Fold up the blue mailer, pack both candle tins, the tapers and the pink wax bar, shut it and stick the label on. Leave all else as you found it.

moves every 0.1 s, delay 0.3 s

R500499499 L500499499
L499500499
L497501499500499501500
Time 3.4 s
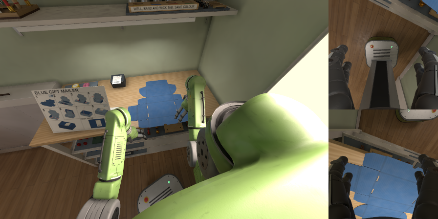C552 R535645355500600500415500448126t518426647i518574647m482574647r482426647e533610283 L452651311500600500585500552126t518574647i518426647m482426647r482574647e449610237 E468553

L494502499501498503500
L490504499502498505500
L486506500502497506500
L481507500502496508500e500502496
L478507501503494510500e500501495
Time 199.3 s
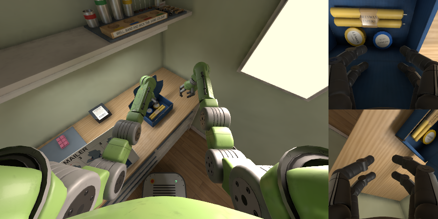C555 R538653396480596517402479502032t519476646i518524647m482524647r482476646e548595307 L466666381487598512434501425060t519538646i518462646m482462647r482538647e458606297 E500555

L480473452e490499465
L480473453497500500500e491501468
L481473454497499500500e492502470
L473480464497496500500e492501478
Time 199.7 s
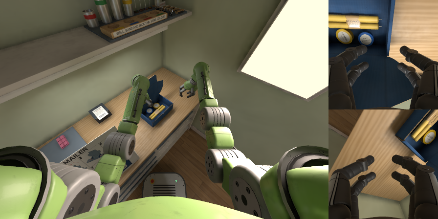C555 R538653396480596517402479502032t519476646i518524647m482524647r482476646e548595307 L459654365488599511435501424060t519538646i518462646m482462647r482538647e453606282 E500555

L462490478497492500500e490499489
L452499492497489500500e489498501
L446504500498487500500e488499509
Re500499501 L444506504498486500500e486502515
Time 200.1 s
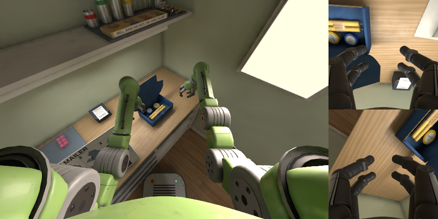C555 R538653396480596517402479502032t519476646i518524647m482524647r482476646e548595308 L450643348489599509436500423060t519538646i518462646m482462647r482538647e450607269 E500555

L444506505498485501500
L444506504499487501500
L444505503499489501500
L444504501
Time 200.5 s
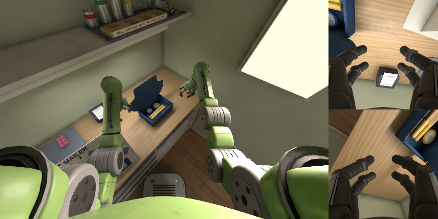C555 R538653396480596517402479502032t519476646i518524647m482524647r482476646e548595308 L429644347488599504450498413060t519538646i518462646m482462647r482538647e445607271 E500555

L444502500501501500500
L443501498501507500500
L443500498501509500500
L443500498501509500500
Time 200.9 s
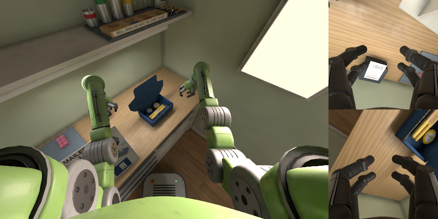C555 R538652396480596517402479502032t519476646i518524647m482524647r482476646e548594308 L406646348488599500464495407060t519538646i518462646m482462647r482538647e437606278 E500555

L444500499501509500500
L444500498501509501500
L444500497502509501500
L447503491502507500500
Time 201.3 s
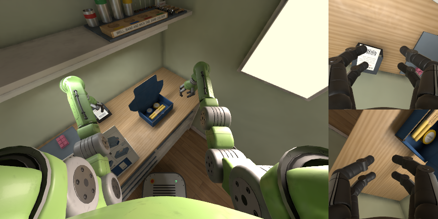C555 R538652396480596517402479502032t519476646i518524647m482524647r482476646e548594308 L383647348490599502455497411060t519538646i518462646m482462647r482538647e427606283 E500555

L451508482501506500500
L454514474501505501500
L456516470501504501500
L457517469501504501500
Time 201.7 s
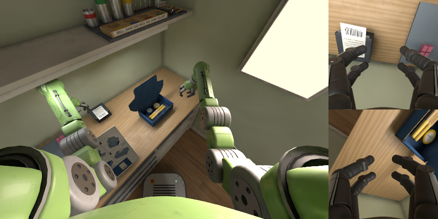C555 R538652396480596517402479502032t519476646i518524647m482524647r482476646e549594307 L361648347491600504445499417060t519538646i518462646m482462647r482538647e414604286 E500555

L457516469501504501500
L457517469501504501500
L457517468501504500500
L458518469500504500500
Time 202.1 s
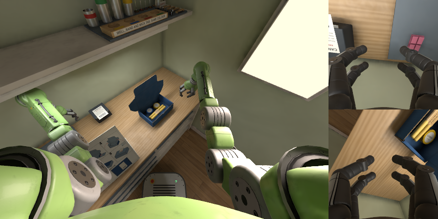C555 R538652396480596517402479502032t519476646i518524647m482524647r482476646e549594308 L342654336492600505440499420060t519538646i518462646m482462647r482538647e405606283 E500555

L459518470500503501500
L471526478500502501500
L486535488
L497530496501501501500
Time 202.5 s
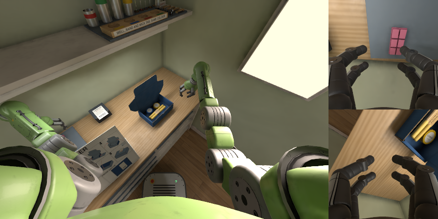C555 R538652396480596517402479502032t519476646i518524647m482524647r482476646e549594308 L324662324493600506435501424060t519538646i518462646m482462647r482538647e394604279 E500555

L501514499
hold
L502499499500500501500
Re499494501 L501499499t499501500i500499500m500499500r500501500e499492502
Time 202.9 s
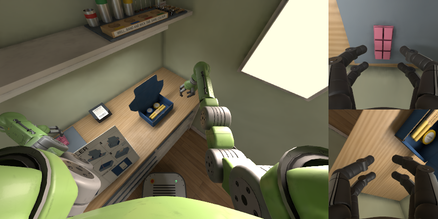C555 R539652396480597517402479502032t519476646i518524647m482524647r482476646e549594308 L316674318494600507434501425060t519538646i518462646m482462647r482538647e388604278 E500555

L501505499t499506500i500494500m500494500r500506500
L501512500500500501500
L503520499
L502517500500501502500r500502500
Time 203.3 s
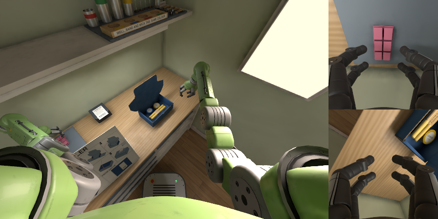C555 R539653396480597517402479502032t519476646i518524647m482524647r482476646e549594308 L315675318493599507434500425060t519538646i518462646m482462647r482538647e388605278 E500555

L502515500
L502514499
L501513499
L501513498
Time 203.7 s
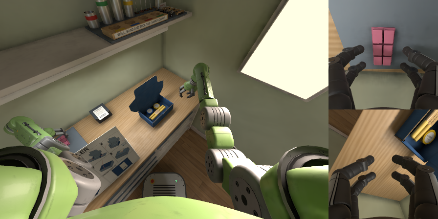C555 R539654396480597517402479502032t519476646i518524647m482524647r482476646e549595308 L316683319492599507433500425071t518544646i518456646m482456647r482544647e388606278 E500555

L501509499
hold
hold
hold
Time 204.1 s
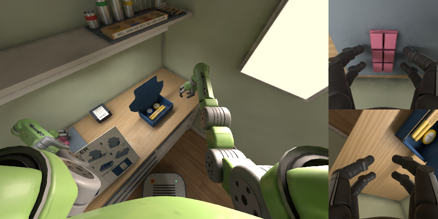C555 R539654396480596517402479502032t519476646i518524647m482524647r482476646e549595308 L316689319491599507433499426072t518544646i518456646m482456647r482544647e387606279 E500555

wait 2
L503498498
hold
L503498499
hold
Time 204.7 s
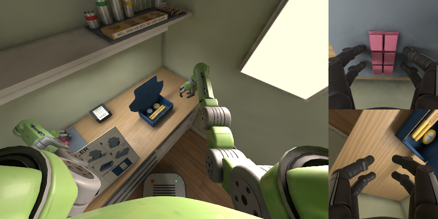C555 R539654396480597517402479502032t519476646i518524647m482524647r482476646e549595308 L315690319491599507433499426072t518544646i518456646m482456647r482544647e386605279 E500555

hold
hold
Lt500495500i500505500m500505500r500495500
hold
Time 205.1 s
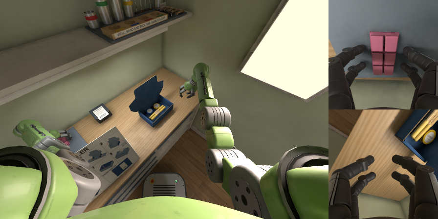C555 R539654396480597517402479502032t519476646i518524647m482524647r482476646e549595308 L316690319491599507433499426072t518544646i518456646m482456647r482544647e387606279 E500555

Lt500495500i500505500m500505500r500495500
Lt500495500i500505500m500505500r500495500
Lt500495500i500505500m500505500r500495500
Lt500495500i500505500m500505500r500495500
Lt500496500i500505500m500505500r500495500
